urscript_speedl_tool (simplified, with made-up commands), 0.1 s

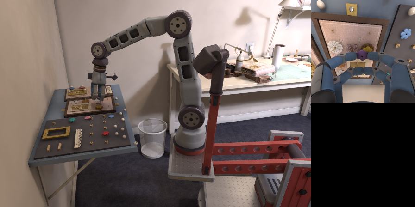R -298 502 1067, -18 98 -8, 34 -1 -94, 21, tips 19 -20 132, 18 17 132, -18 6 127, -18 -6 127. Base. Camera 1382, 0 44 90, 100 0 0

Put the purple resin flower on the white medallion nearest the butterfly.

speedl(in_tool([-0.015, -0.206, 0.011, 0.01, 0.00, 0.25]), a=5)
rq_move(242)
set_thumb([0.000, 0.000, 0.000])
set_index([0.000, 0.000, 0.000])
set_middle([0.000, 0.000, 0.000])
set_ring([0.000, 0.000, 0.000])
set_base([0.000, 0.000, 0.00])
